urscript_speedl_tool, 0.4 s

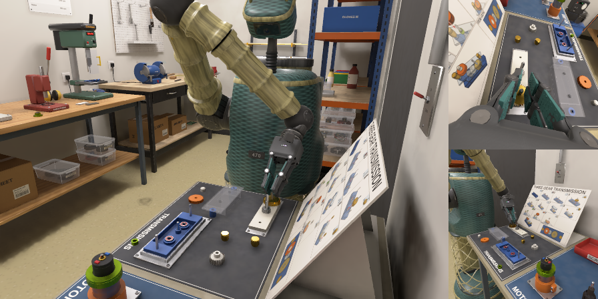R 134 366 759, -40 68 -62, -84 1 55, 16. Camera 429, 0 32 95, 100 -1 0

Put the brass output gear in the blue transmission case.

speedl(in_tool([-0.006, 0.000, 0.007, 0.00, 0.00, 0.00]), a=5)
rq_move(219)
